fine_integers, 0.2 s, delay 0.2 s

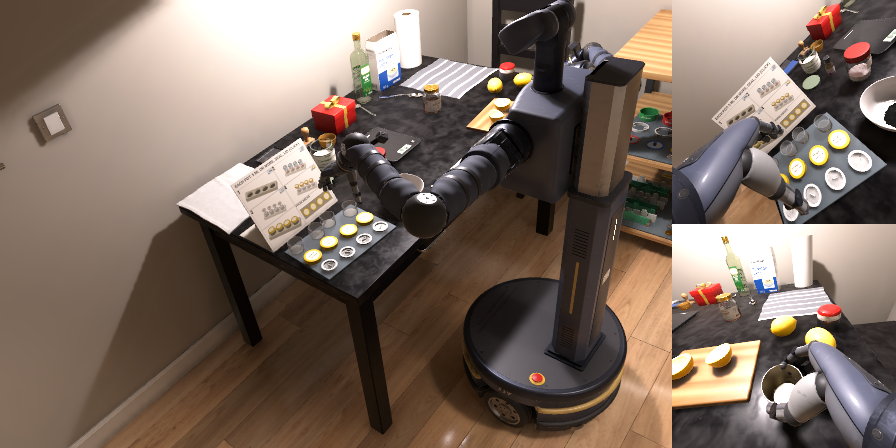R 371 -637 789, 17 69 -71, 97 -24 0, 52, tips 16 13 125, 21 80 125, 4 80 125, -13 75 121, -28 75 109. L 431 400 941, 0 0 -100, -99 17 0, 96, tips 15 12 123, 21 -106 124, 4 -106 125, -13 -107 122, -28 -104 102. Base. Camera -549 1314 1875, 60 -52 -61, -73 -66 -15
37130,-63674,78945,-19954,-15628,-8331,5212,1584,1306,12456,2081,8030,12533,354,8005,12540,-1277,7467,12097,-2778,7518,10931,43077,40031,94056,-20230,24032,-16,9600,1512,1200,12309,2107,-10568,12423,400,-10622,12529,-1251,-10688,12155,-2813,-10440,10220,0,0,0

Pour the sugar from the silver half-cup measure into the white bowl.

37137,-63667,78919,-19946,-15619,-8323,5225,1639,1177,12456,2105,8190,12543,374,8169,12553,-1278,7629,12100,-2775,7612,10931,43083,40018,94063,-20231,24032,-16,9600,1512,1200,12309,2107,-10568,12423,400,-10622,12529,-1251,-10688,12155,-2813,-10440,10220,-1,-3,-1
